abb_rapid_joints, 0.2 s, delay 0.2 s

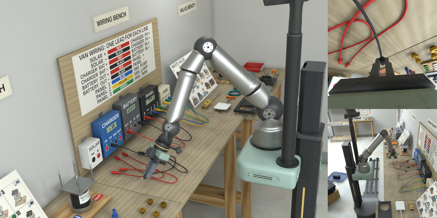R joints -10 39 30 120 28 -9 -53, 469 354 53, 34 46 -82, -80 59 1, 14. Torso joints 488. Base. Camera -273 1567 951, 43 -81 -39, -90 -44 -8
MoveAbsJ [-10.3,39.2,30.0,120.3,27.8,-9.5,-53.2], vmax, fine, tool0;
g_MoveTo 13.5;
Set_torso [488.2];
Set_base [0.0,0.0,0.0];

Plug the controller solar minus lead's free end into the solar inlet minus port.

MoveAbsJ [-29.8,37.3,7.7,111.3,44.6,-4.7,-48.1], vmax, fine, tool0;
g_MoveTo 0.4;
Set_base [-0.1,0.0,0.0];
